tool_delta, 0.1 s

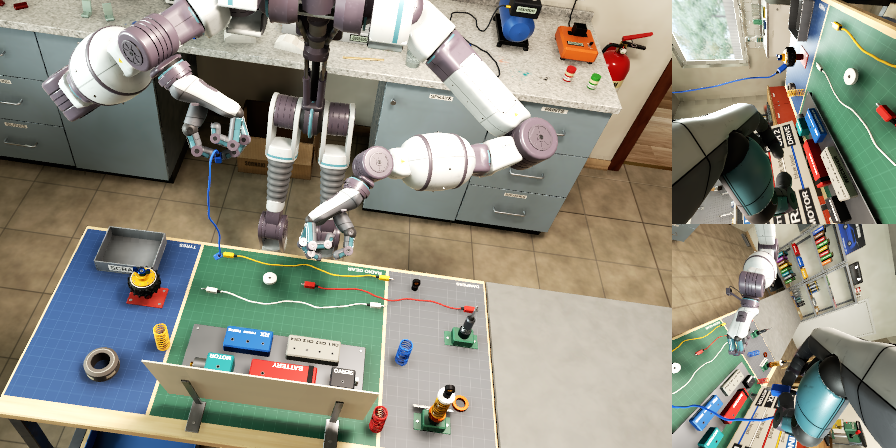R -152 827 886, 7 85 -52, 100 -5 5, 2, tips 24 41 133, 27 71 136, 9 56 79. L 88 1102 867, 11 54 -84, 99 3 15, 12, tips 24 -35 134, 26 -81 136, 9 -54 93. Base. Camera 1293, 7 74 66, 100 -10 0

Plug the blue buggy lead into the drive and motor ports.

R489493499500497493498t501504498i501495498m500500501 L514443499500499499499t500500500i500500500m500500500 B500500500
